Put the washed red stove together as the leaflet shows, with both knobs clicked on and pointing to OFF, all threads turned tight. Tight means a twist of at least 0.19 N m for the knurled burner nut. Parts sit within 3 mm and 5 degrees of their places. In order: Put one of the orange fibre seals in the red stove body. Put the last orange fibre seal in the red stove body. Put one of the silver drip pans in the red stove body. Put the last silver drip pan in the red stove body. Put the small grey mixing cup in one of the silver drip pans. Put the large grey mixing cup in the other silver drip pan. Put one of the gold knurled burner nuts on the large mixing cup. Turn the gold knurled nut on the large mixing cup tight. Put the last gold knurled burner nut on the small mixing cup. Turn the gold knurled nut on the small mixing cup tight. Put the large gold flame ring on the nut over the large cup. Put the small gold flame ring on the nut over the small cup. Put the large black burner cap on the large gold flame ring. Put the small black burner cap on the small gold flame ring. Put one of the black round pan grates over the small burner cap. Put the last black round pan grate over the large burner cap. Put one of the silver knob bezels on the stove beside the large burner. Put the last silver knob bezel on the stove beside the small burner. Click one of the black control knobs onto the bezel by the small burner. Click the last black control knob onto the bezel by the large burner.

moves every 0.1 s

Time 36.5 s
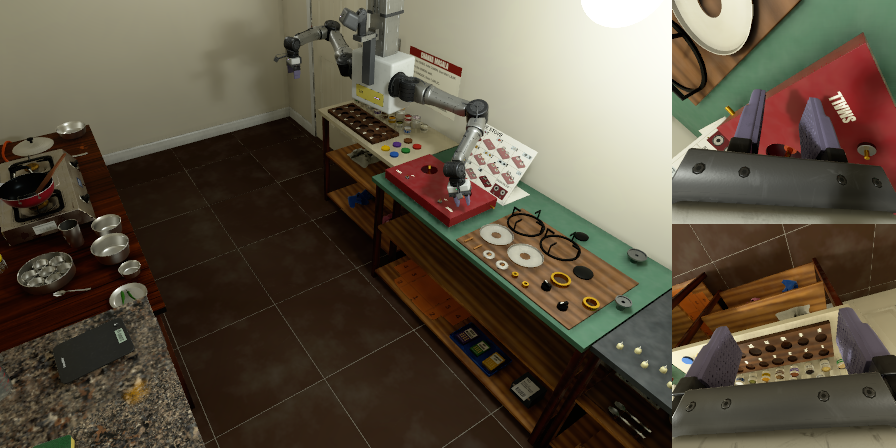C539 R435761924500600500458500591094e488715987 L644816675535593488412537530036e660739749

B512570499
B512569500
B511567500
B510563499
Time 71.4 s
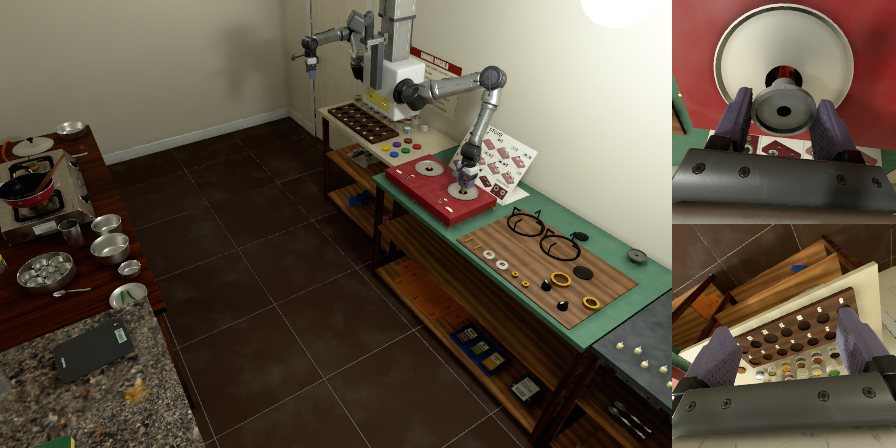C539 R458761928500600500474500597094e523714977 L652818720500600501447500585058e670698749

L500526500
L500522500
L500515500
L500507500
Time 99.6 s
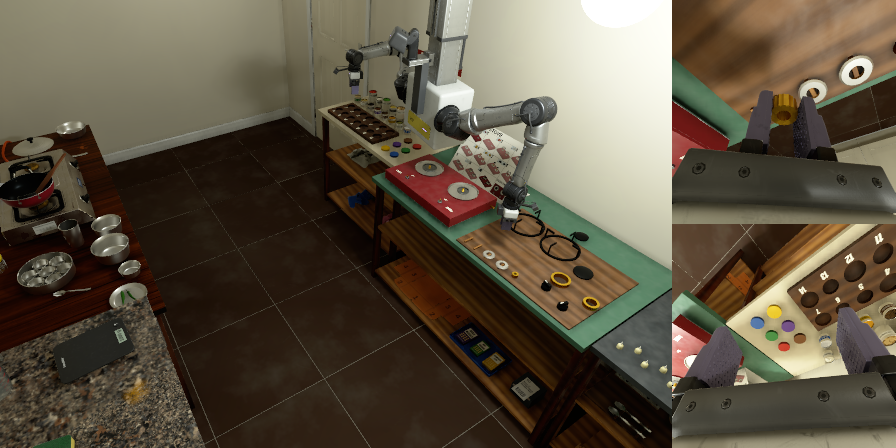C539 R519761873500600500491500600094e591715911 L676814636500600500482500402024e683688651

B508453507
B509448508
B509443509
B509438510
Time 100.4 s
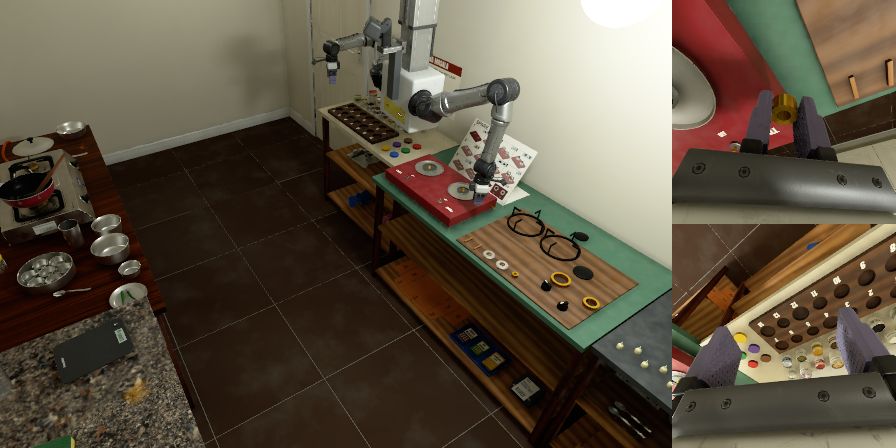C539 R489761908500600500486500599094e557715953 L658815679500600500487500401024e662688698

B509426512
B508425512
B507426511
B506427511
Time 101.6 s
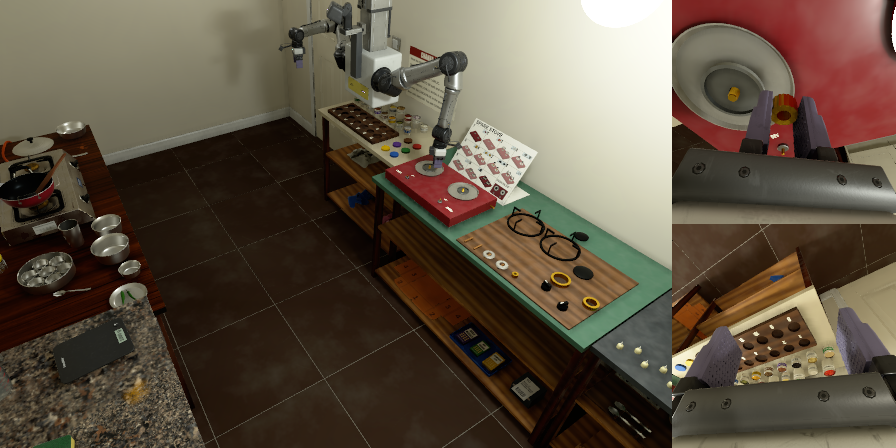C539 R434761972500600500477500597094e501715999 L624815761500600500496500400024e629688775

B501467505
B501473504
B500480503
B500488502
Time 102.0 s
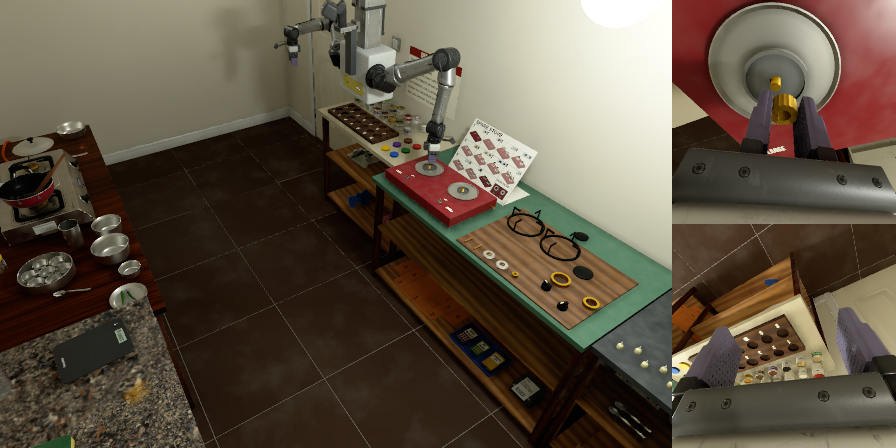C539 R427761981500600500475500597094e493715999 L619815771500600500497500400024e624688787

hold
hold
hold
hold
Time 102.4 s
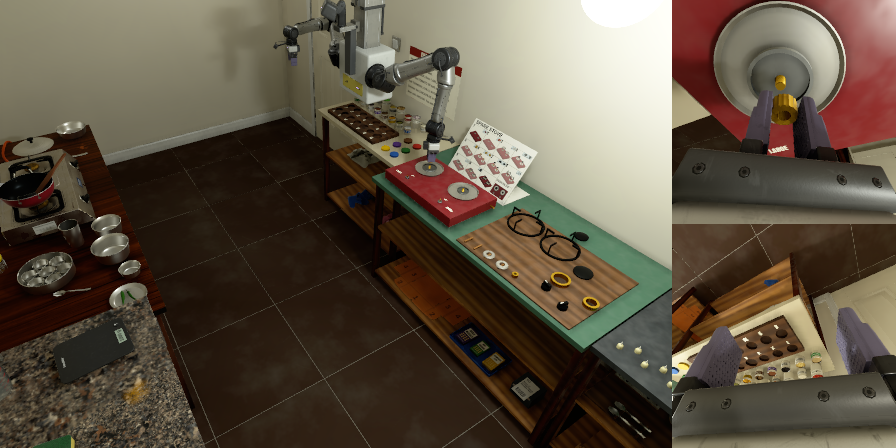C539 R427761981500600500475500597094e492715999 L619814772500600500497500400024e623688787

hold
hold
hold
L501508501500500501500
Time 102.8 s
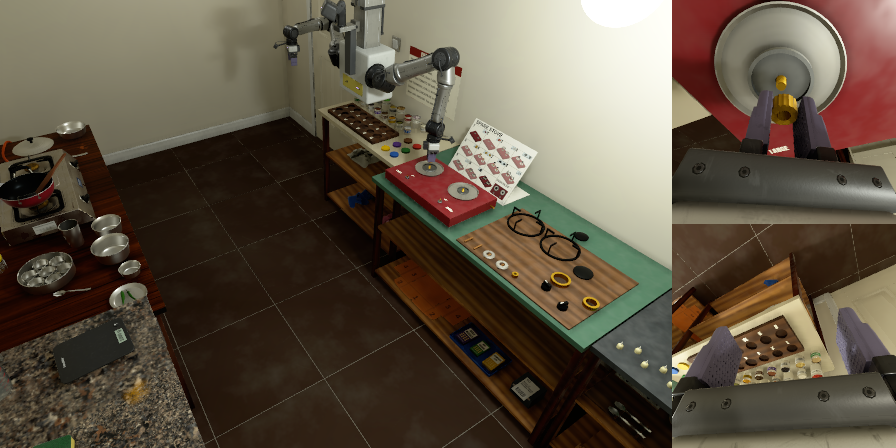C539 R426761981500600500475500597094e492715999 L619815772500600500497500400024e623688787

L501516503
L501518502
L501515501
L500513500
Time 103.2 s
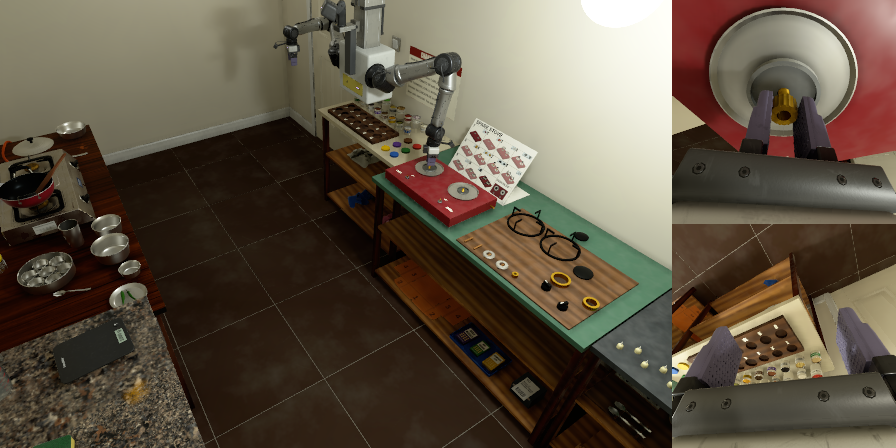C539 R426761981500600500475500597094e492715999 L619821773499600500497500400024e627695787

L500510500
L500505500
hold
L500501500
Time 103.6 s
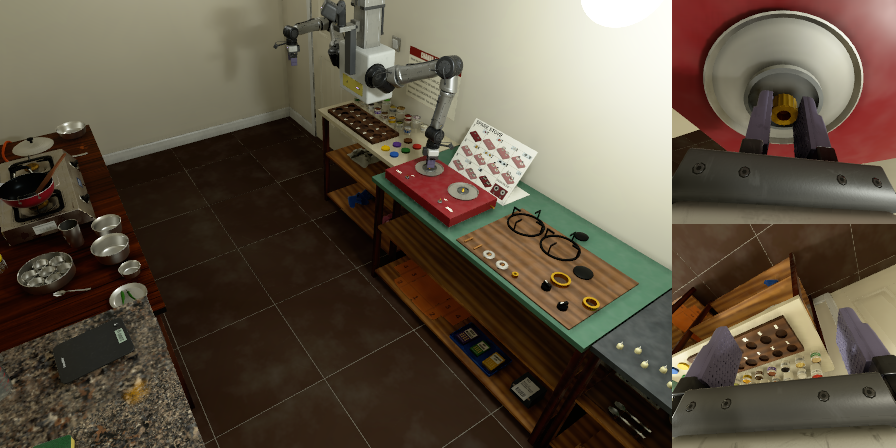C539 R426761981500600500475500597094e492715999 L619824773499600500497500400024e629698787

hold
L500501500500504500500
L500501500500524500500
L500501500500545500500
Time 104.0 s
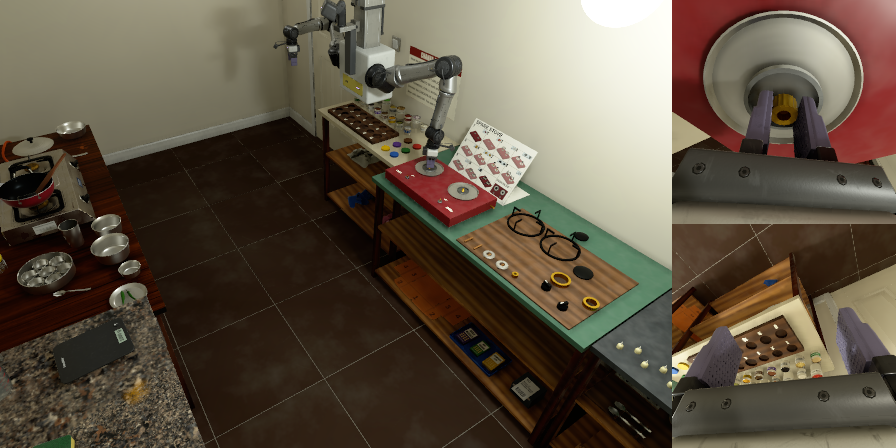C539 R427761981500600500475500597094e492715999 L619824773499600500475500403024e627697785

L500501500501557500500
L500501500501560500500
L500501500500560500500
L500501500500559500500
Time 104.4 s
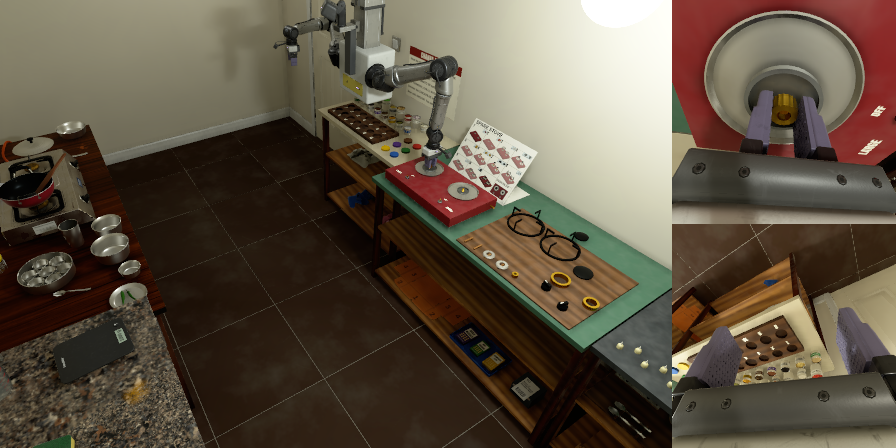C539 R426761981500600500475500597094e492715999 L619824773500600500411500454024e621696778

L500501500500560500500
L500501500500560500500
L500501500500559500500
L500501500500559500500
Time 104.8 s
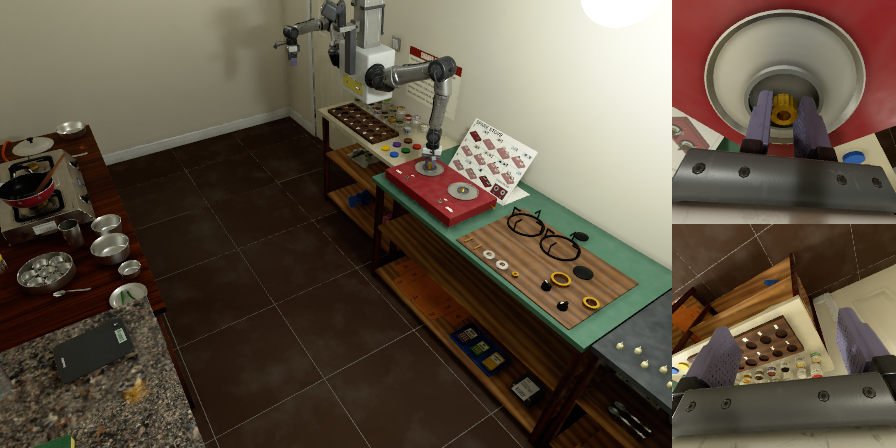C539 R426761981500600500475500597094e492715999 L619824773500600501407500537024e618696776

L500501500500560500500
L500501500500560500500
L500501500500560500500
L500501500500560500500
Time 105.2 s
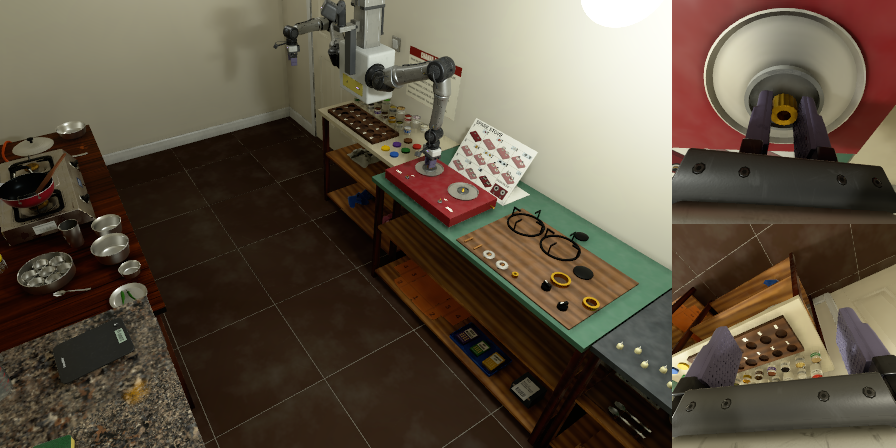C539 R426761981500600500475500597094e492715999 L619824773501600500468500595024e617696775

L500501500500559500500
L500501500500559500500
L500501500500560500500
L500501500500560500500
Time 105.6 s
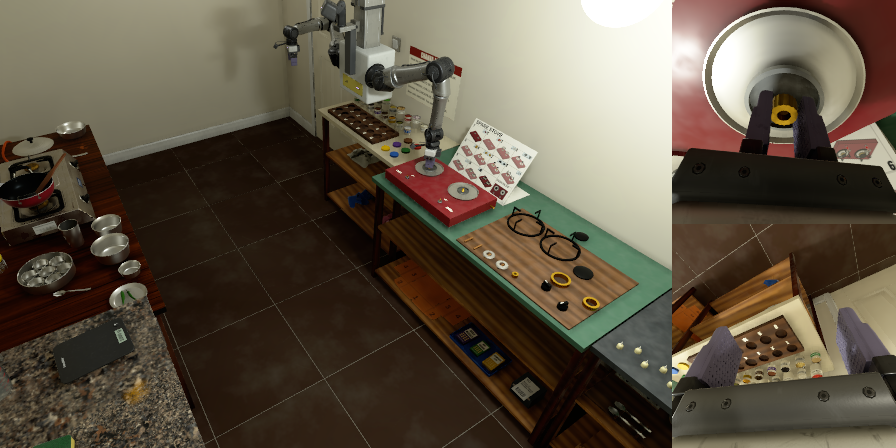C539 R426761981500600500475500597094e492715999 L619824773501600500551500586024e616696774

L500501500500559500500
L500501500500559500500
L500501500500560500500
L500500500500560500500e491502492
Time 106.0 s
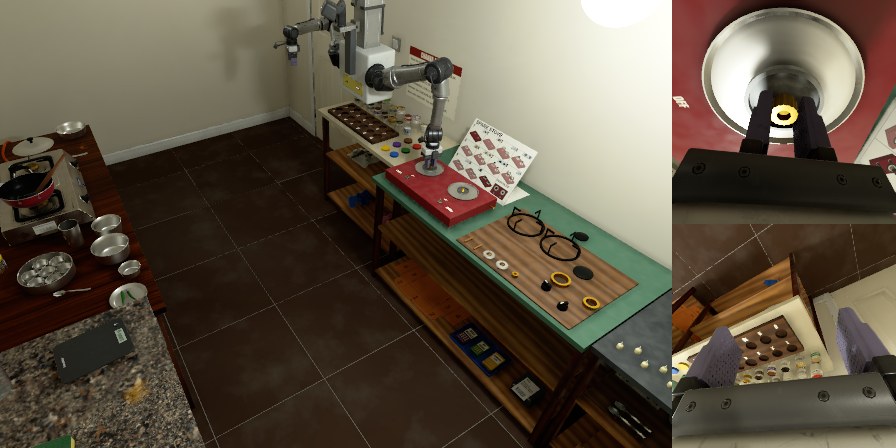C539 R427761981500600500475500597094e492715999 L619824773500600499598500518024e614696772

L500500500500560500500
L500500500500559500500
L500500500500559500500
L500500500500559500500
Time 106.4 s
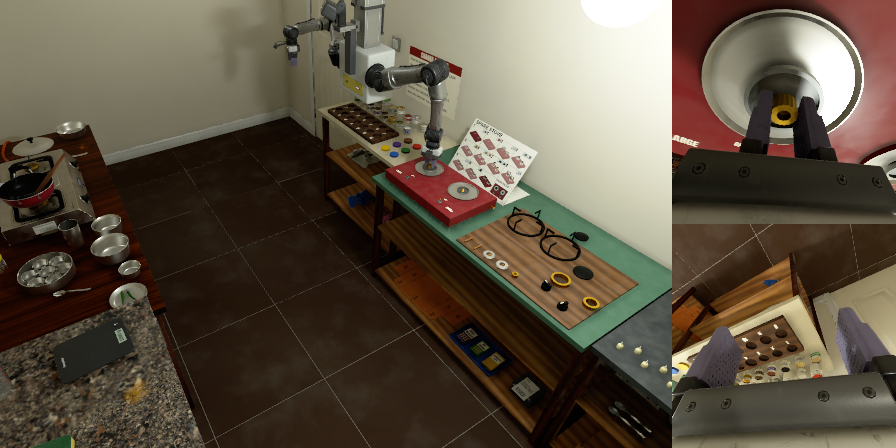C539 R427761981500600500475500597094e492715999 L619824773500600499584500446024e609697768

L500500500500558500500
L500500500500554500500
L500500500500535500500
hold
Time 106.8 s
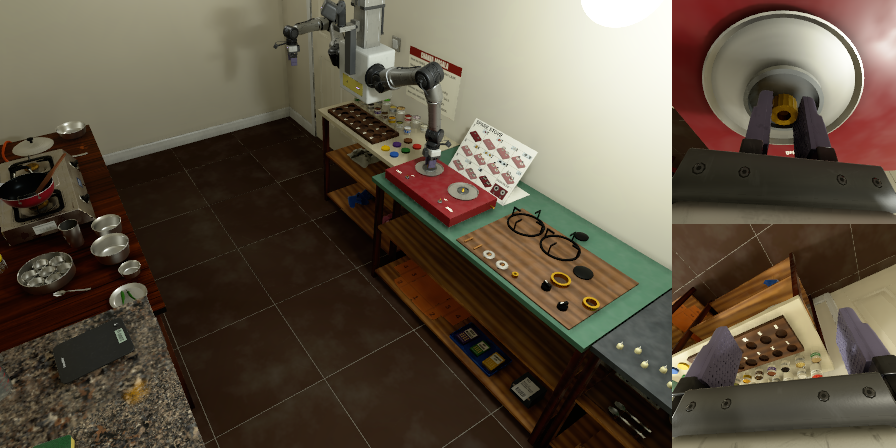C539 R426761981500600500475500597094e492714999 L619824773499600500526500403024e602699763

L500500500500502500500
hold
L500500500500500500510
L500500500500500500508
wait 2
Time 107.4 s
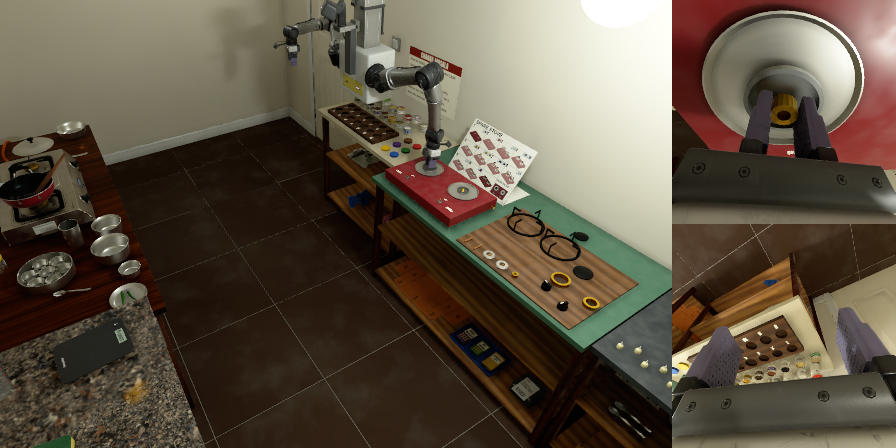C539 R426761981500600500475500597094e492714999 L619824773499600500525500403024e602699763

hold
hold
L500500500500496500500
L500500500500476500500
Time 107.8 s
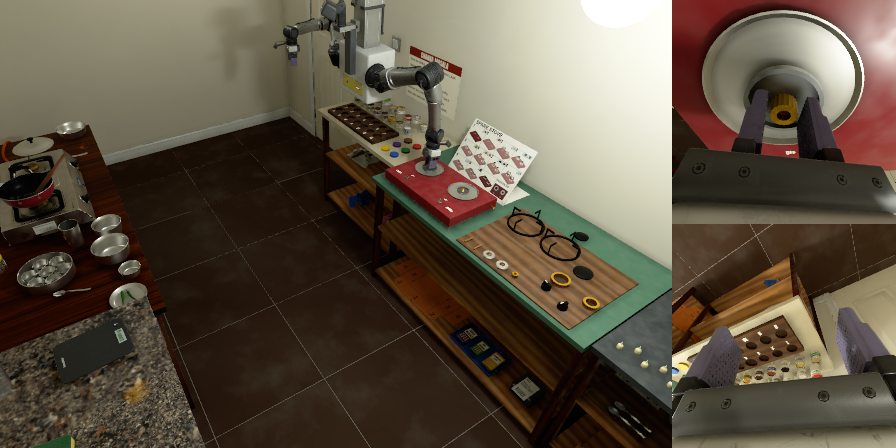C539 R426761981500600500475500597094e492714999 L619824773499600500531500405032e602699763

L500500500500454500500
L500500500500443500500
L500500500501441500500
L499500500501441500500
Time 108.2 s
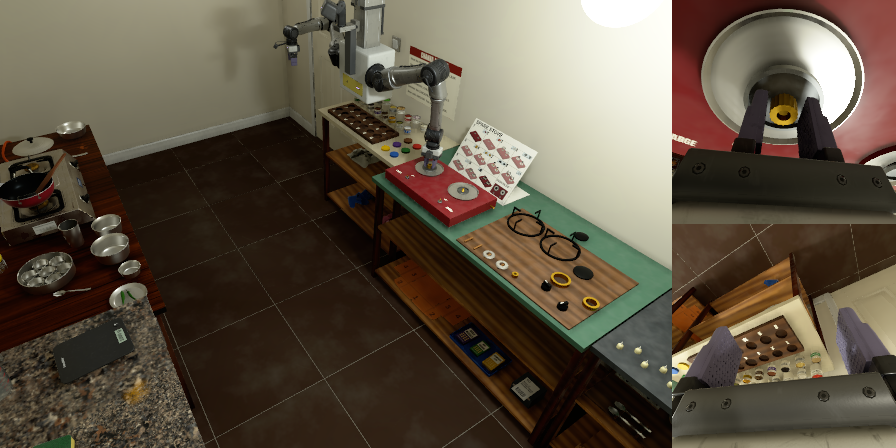C539 R426761981500600500475500597094e492714999 L619824773499600500590500457032e609697768

L500500500500441500500
L500501500500441500500
L500501500500442500500
L500500500500442500500
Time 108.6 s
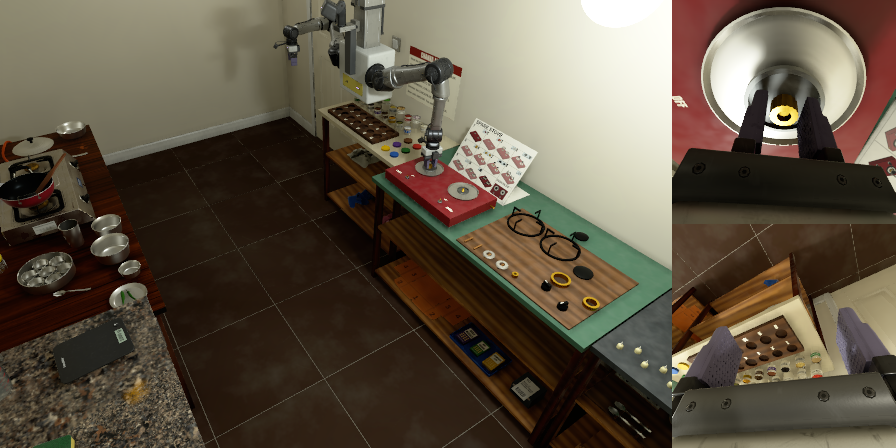C539 R426761981500600500475500597094e492715999 L619825773500600500595501530032e614697772

L500499500501442500500
L500500499500441500500
L500500499500441500500
L500500500500441500500
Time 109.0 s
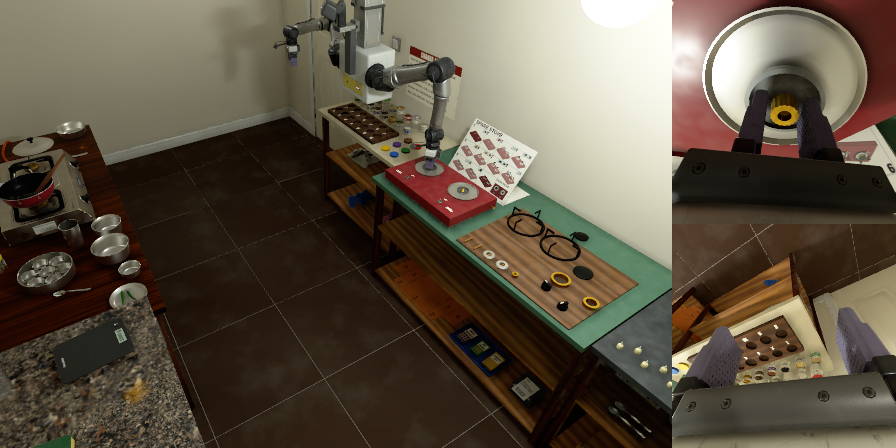C539 R426761981500600500475500597094e492714999 L619824773500600500530500595032e616697774

L500500500500442500500
L500500500500442500500
L500500500500442500500
L500500500500441500500
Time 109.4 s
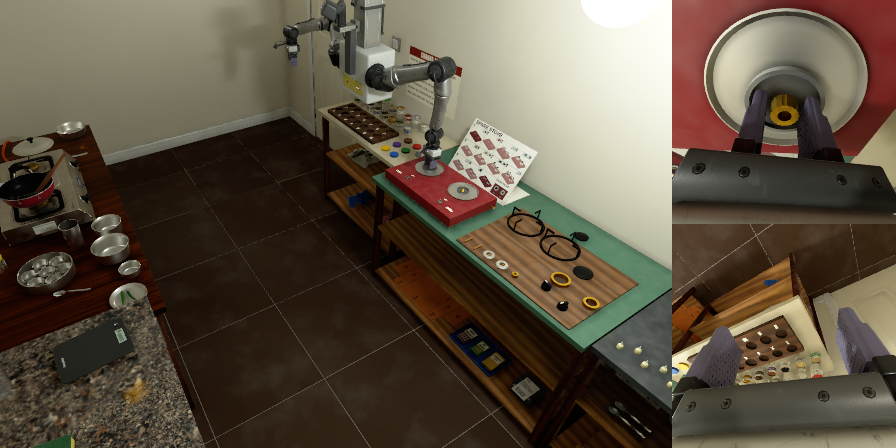C539 R426761981500600500475500597094e492714999 L619824773500600499448501585032e618696776

L500500500500441500500
L500500500500441500500
L500500501500442500500
L500500501500442500500
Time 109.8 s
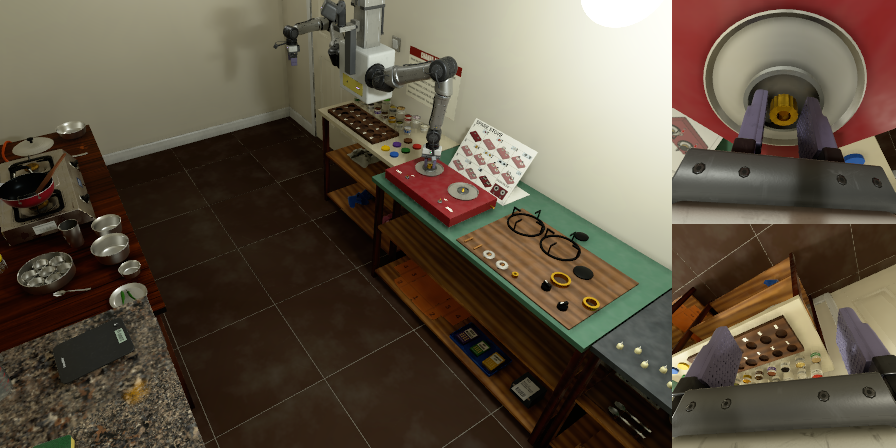C539 R426761981500600500475500597094e492714999 L619824773500600500404501526032e620697777

L500500500500442500500
L500500499500441500500e503500503
L500500500500441500500
L500500500500441500500
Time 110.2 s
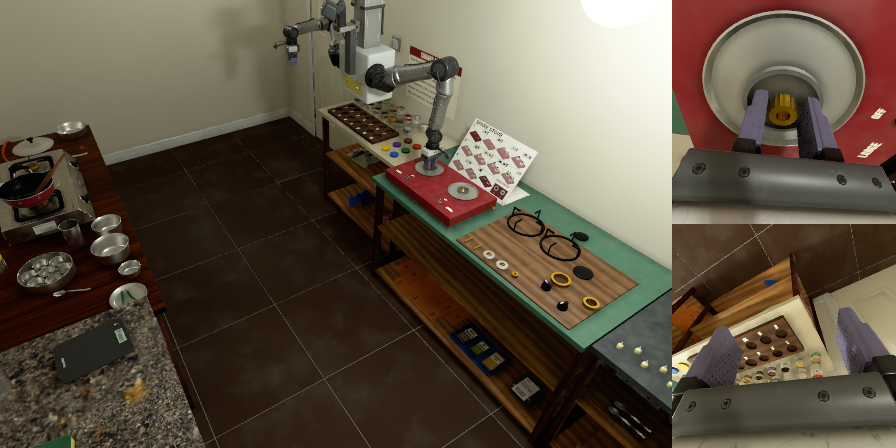C539 R426761981500600500475500597094e492715999 L619824773501600500423500436032e622697779

L500500500500441500500
L500500500500442500500
L500500500500446500500
L500500500500465500500
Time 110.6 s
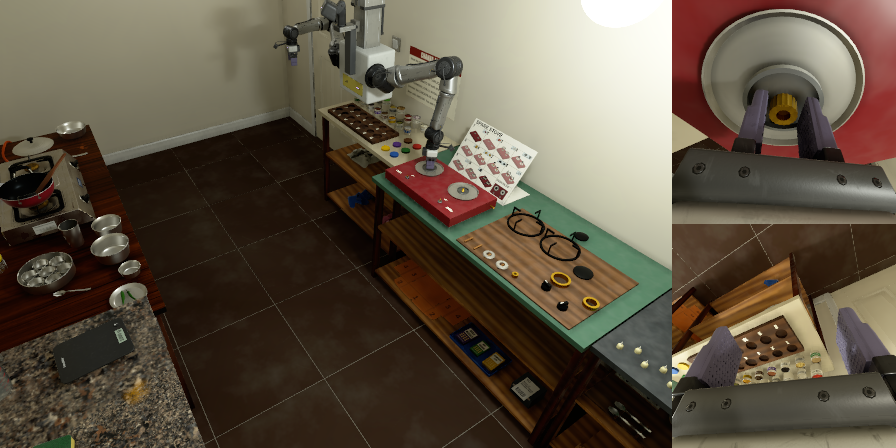C539 R426761981500600500475500597094e492715999 L619824773500600501493501400032e629698786

hold
L500500500500498500500
hold
hold
L500500500500501500488
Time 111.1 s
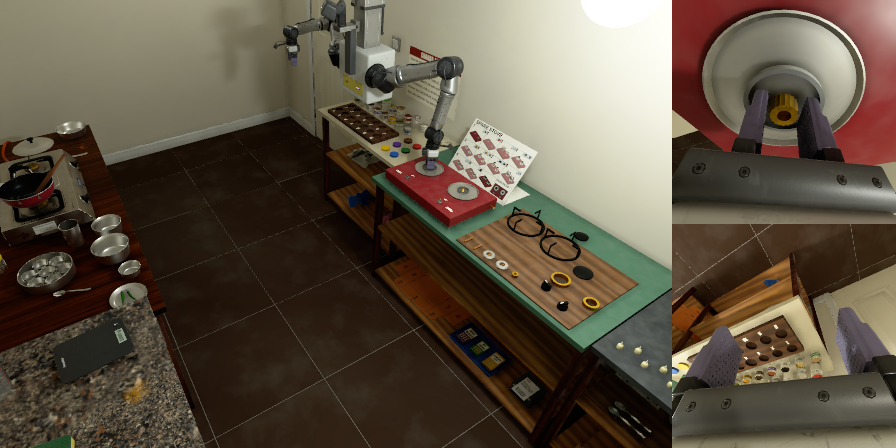C539 R427761981500600500475500597094e492715999 L619824773500600501498501400032e630699788

hold
hold
hold
hold
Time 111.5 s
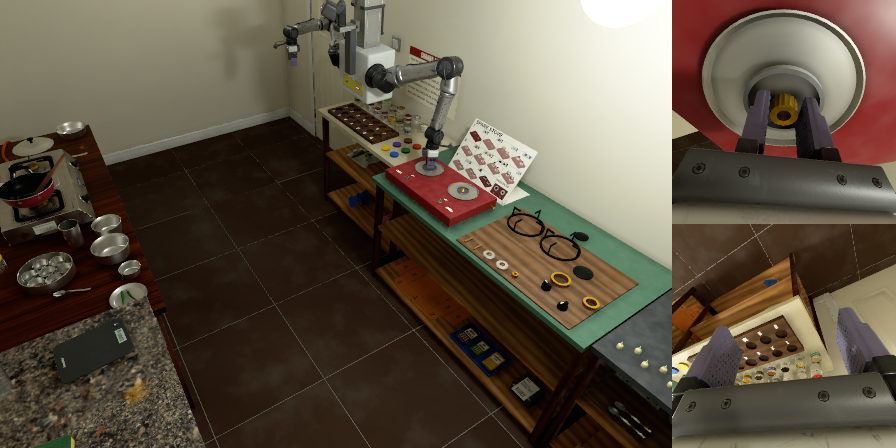C539 R426761981500600500475500597094e492715999 L619824773500600501497501400025e630699788

hold
L500500500500504500500
L500500500500524500495
L500500500500545500500
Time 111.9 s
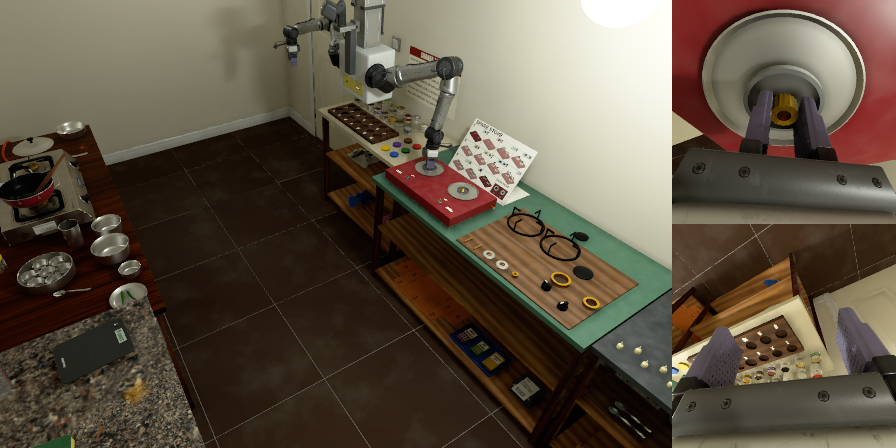C539 R427761981500600500475500597094e492715999 L619824773500600500484501401024e628698786

L500500500500557500500
L500500500500559500500
L500500500500559500500
L500500500500559500500
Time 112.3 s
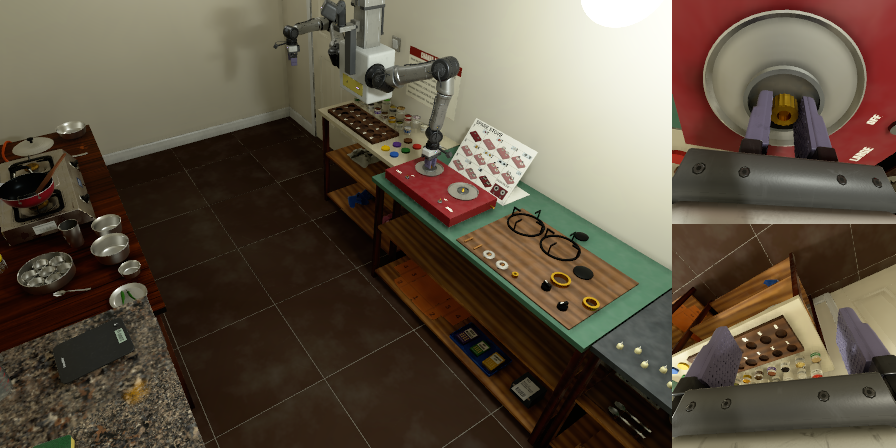C539 R426761981500600500475500597094e492715999 L619825773501600500416501446024e622697780

L500500500500559500500
L500500500500558500500
L500500500500558500500
L500500500500559500500
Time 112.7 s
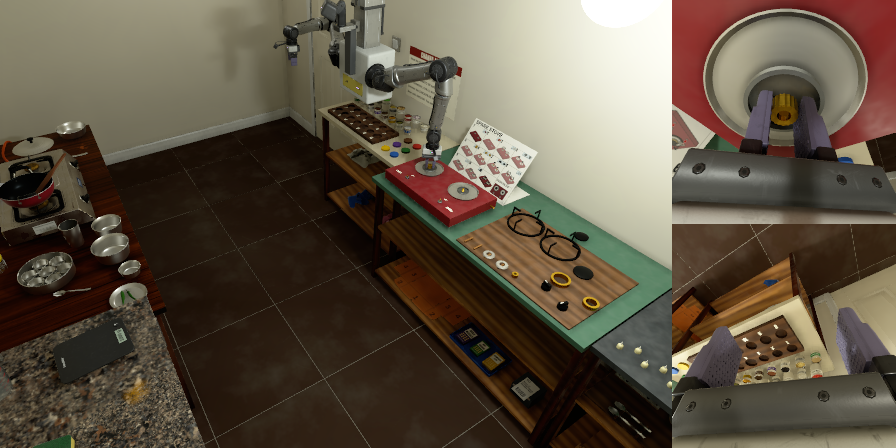C539 R426761981500600500475500597094e492715999 L619825773501600499404501528024e620697777

L500500500501559500500
L500500500501559500500
L500500500500559500500
L500500500500558500500
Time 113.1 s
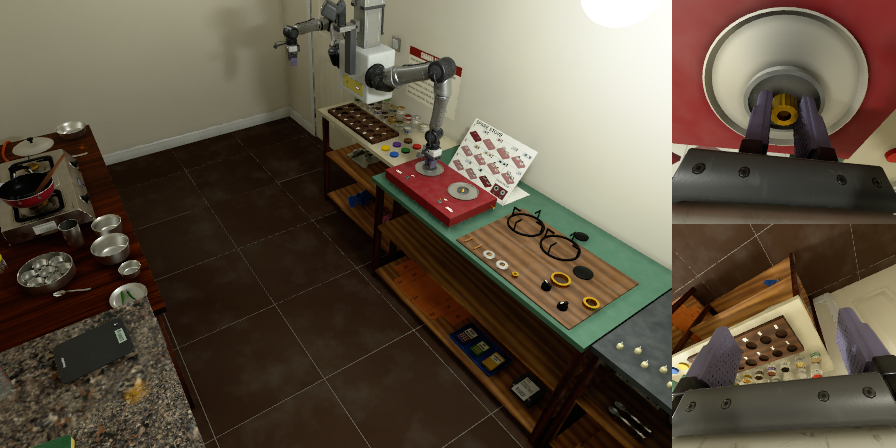C539 R426761981500600500475500597094e492715999 L619825773500600500459501591024e618697775

L500500500500558500500
L500500500500559500500
L500500500500559500500
L500500500500559500500
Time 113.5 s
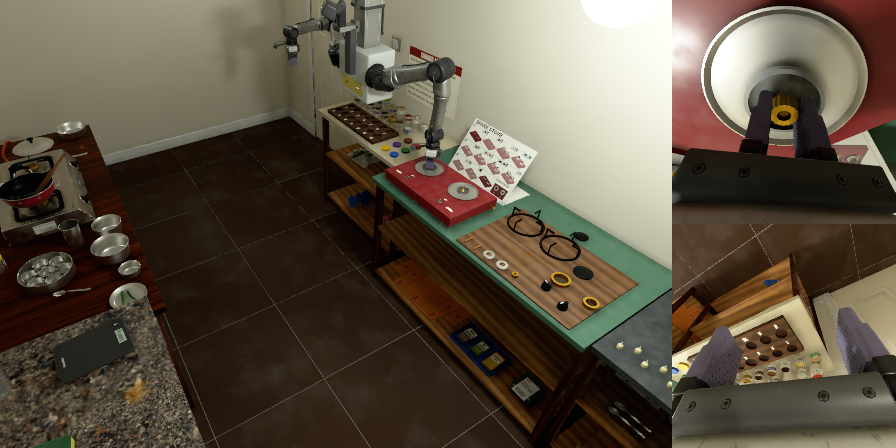C539 R427761981500600500475500597094e492715999 L619825773500600499542501591024e617697774

L500500500500559500500
L500500500500559500500
L500500500500558500500
L500500500500558500500e490500492
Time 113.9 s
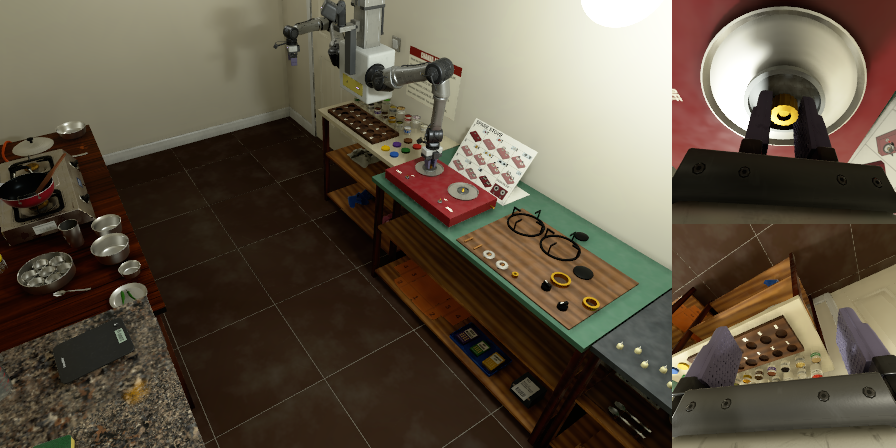C539 R426761981500600500475500597094e492715999 L619825773500600500593500538024e615697772

L500500500500558500500
L500500500500559500500
L500500500500559500500
L500500500500559500500
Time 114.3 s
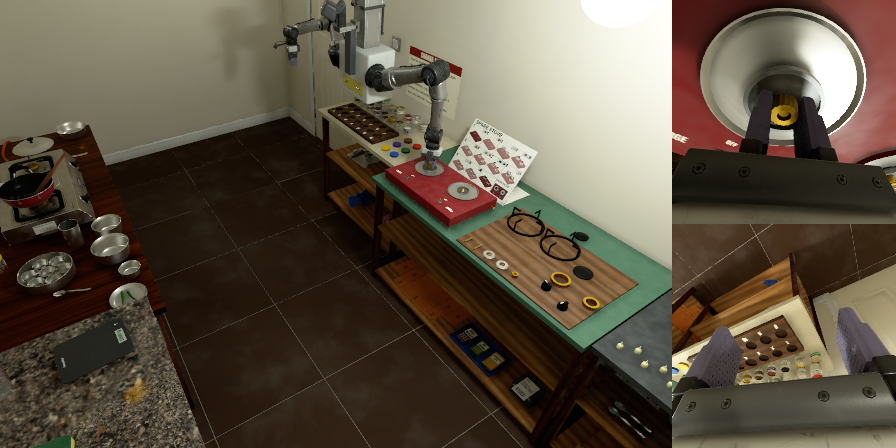C539 R426761981500600500475500597094e492715999 L619825773499600500589500455024e609698768

L500499500500558499500
L500499500500555499500
L500500500500535500500
L500499500500513500500
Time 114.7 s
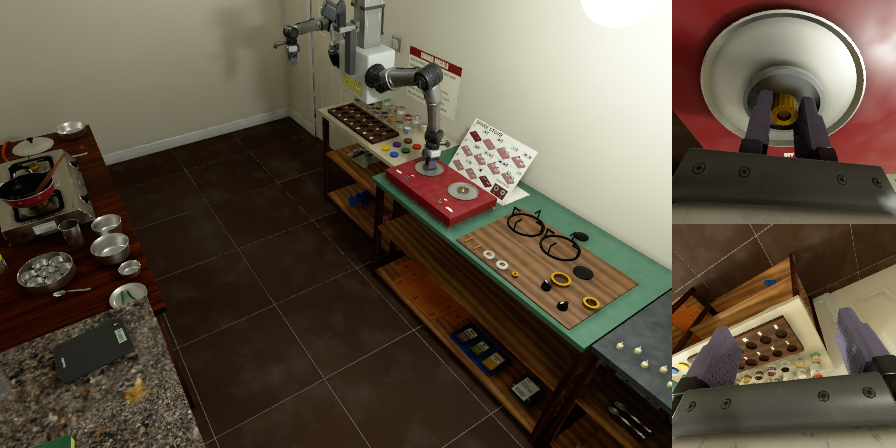C539 R426761981500600500475500597094e492715999 L619825773500600500530500404024e601700762

L500499500500502500500
hold
L500499500500500500510
L500499500500500500508
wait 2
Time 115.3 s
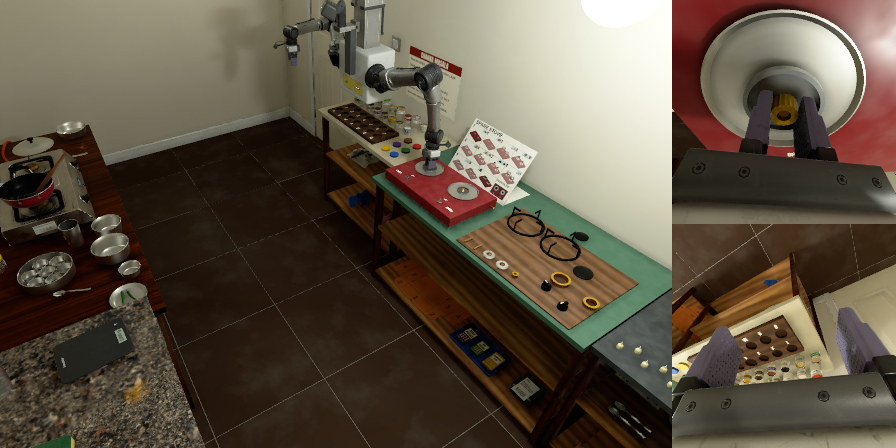C539 R426761981500600500475500597094e492715999 L619825773500600500525500403026e601700762

hold
L500500500
L500501500501496500500
L500500500500476500500
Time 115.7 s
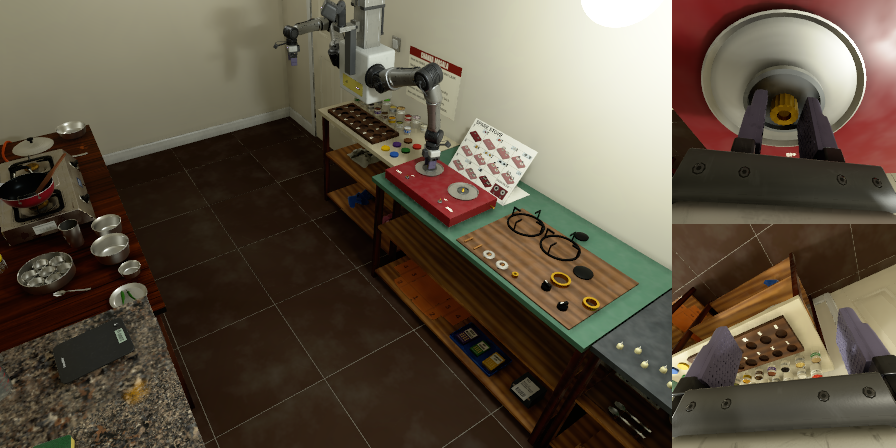C539 R426761981500600500475500597094e492715999 L619825773500600501530501405032e601700762

L500500500500454500500
L500500500500443500500
L500500500500441500500
L500499500500441500500
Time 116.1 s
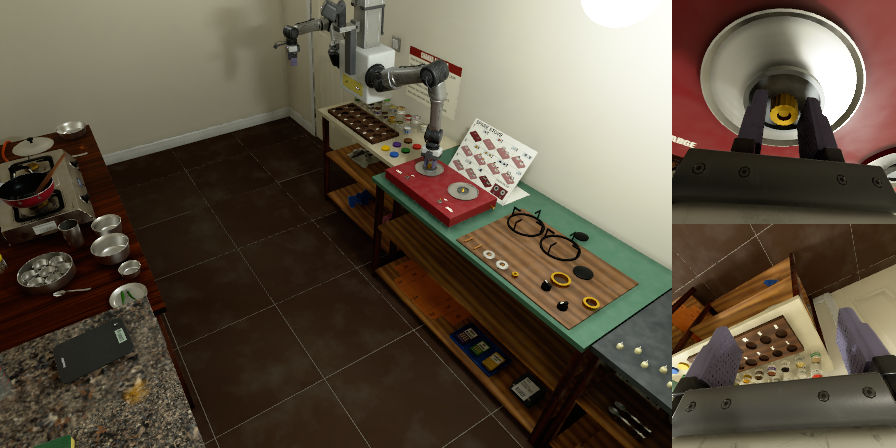C539 R426761981500600500475500597094e492715999 L619825773500600500590500457032e608698767

L500500500500441500500
L500500500500441500500
L500500499500441500500
L500499500500442500500
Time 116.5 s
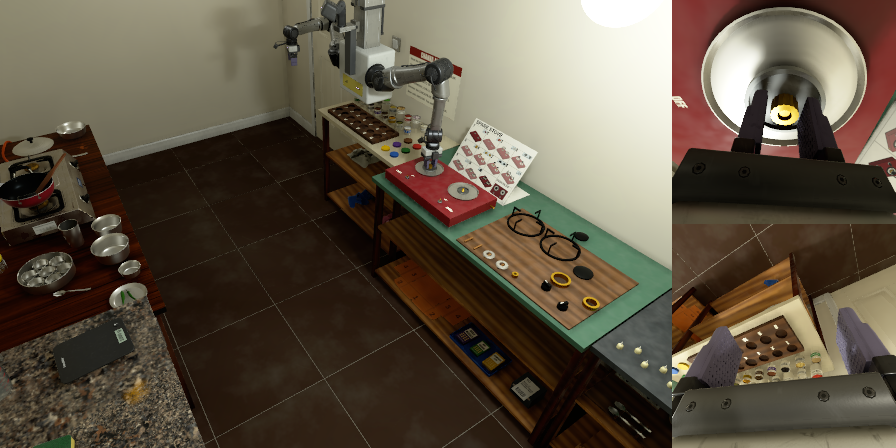C539 R426761981500600500475500597094e492715999 L619825773499600500592500540032e614697772

L500500500500442500500
L500500500500441500500
L500500499500441500500
L500500500500442500500
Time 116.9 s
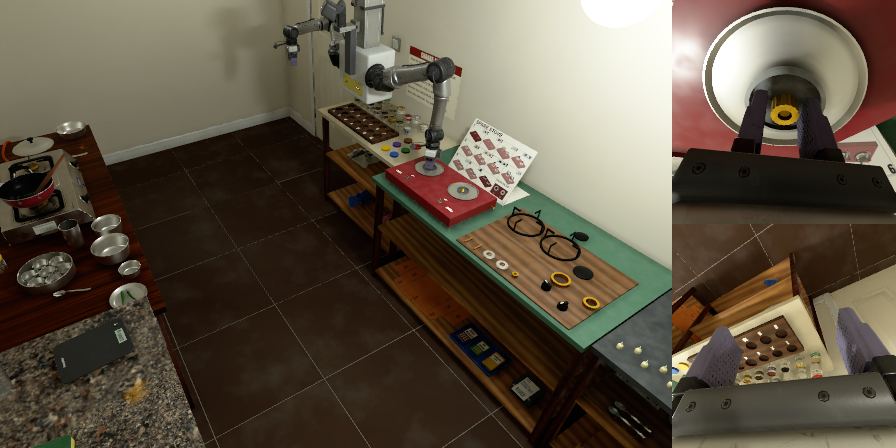C539 R426761981500600500475500597094e492715999 L619825773500600499530501595032e616697774

L500500500500442500500
L500500500500441500500
L500500500500441500500
L500500500501441500500
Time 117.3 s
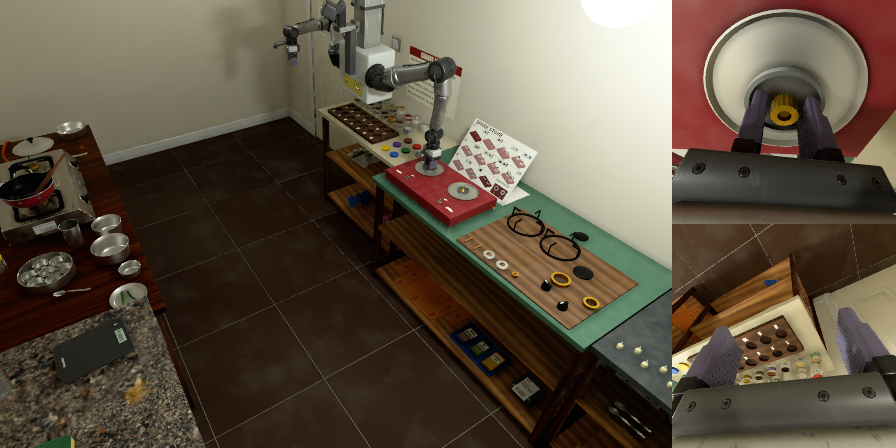C539 R426761981500600500475500597094e492715999 L619825773500600499447501585032e618697776

L500500500501442500500
L500500500500442500500
L500500500500442500500
L501500501500441500500
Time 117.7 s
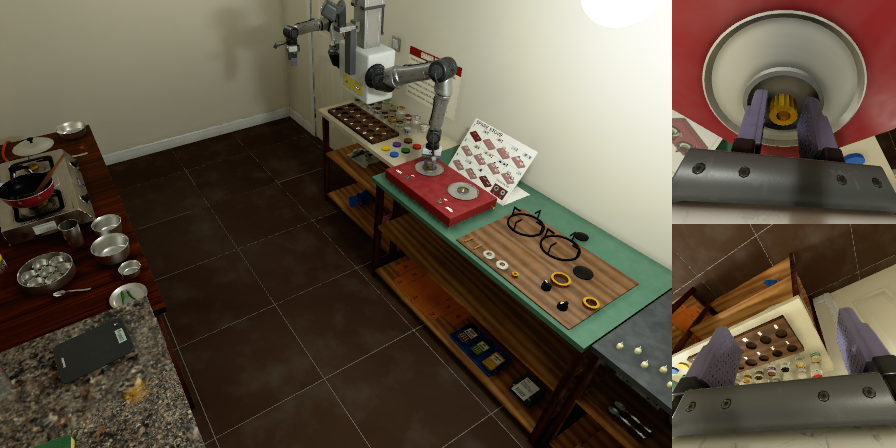C539 R426761981500600500475500597094e492715999 L619825773500600500404500527032e619697777

L500500500500441500500
L500500500500441500500
L500500500500442500500e505500505
L500500500500442500500
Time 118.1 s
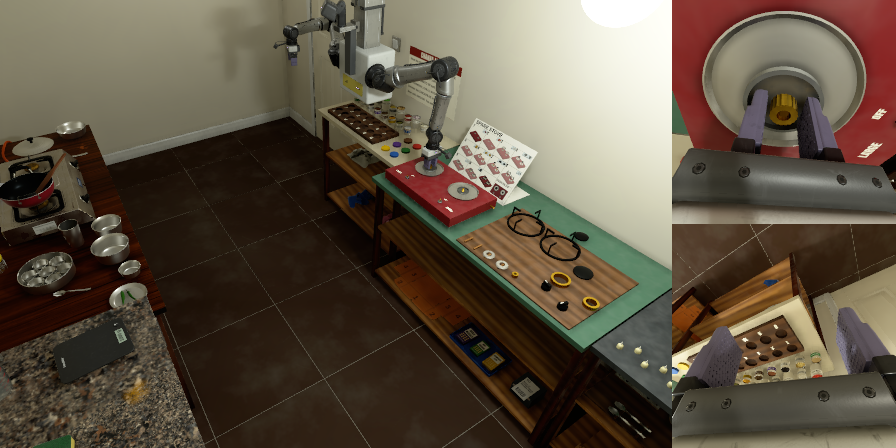C539 R426761981500600500475500597094e492715999 L619825773500600500417500444032e622697779

L500500500500441500500
L500500500500441500500
L500500500500445500500
L500500500500466500500
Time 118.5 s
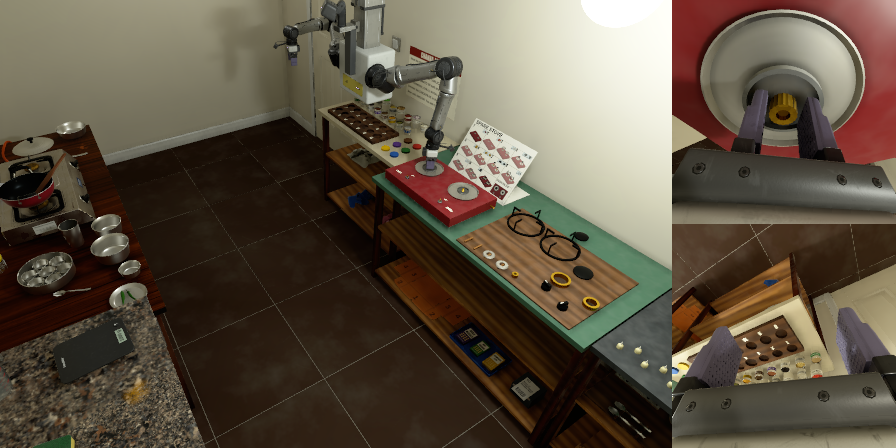C539 R427761981500600500475500597094e492715999 L619825773500600500493500400032e629698786

L500500500500487500500
L500499500
hold
L500500500500501500488
hold
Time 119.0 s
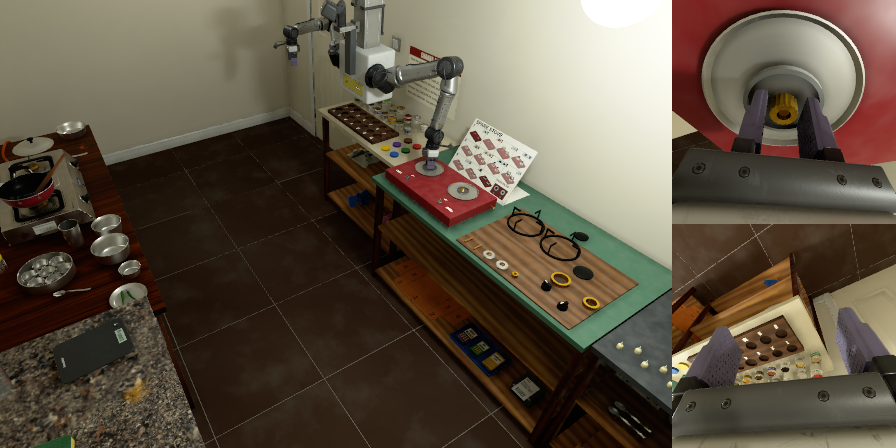C539 R427761981500600500475500597094e492715999 L619825773500600500498500400032e630699788

hold
hold
hold
hold
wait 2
